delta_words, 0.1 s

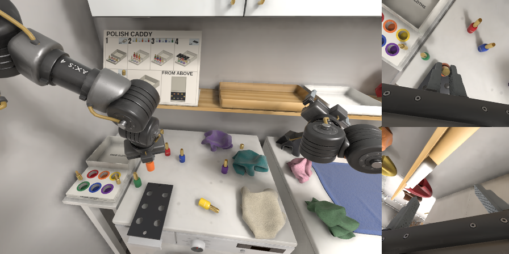R 427 229 447, 62 -4 78, -69 -50 52, 110. L -148 404 401, -13 90 42, 96 0 29, 15. Base. Head 6 34. Camera 568, 0 57 82, 100 0 0

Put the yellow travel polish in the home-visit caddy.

R right 10 down 8 near 4 tipnear 2 cw 1 tipright 2 L right 0 close 2 B500500500
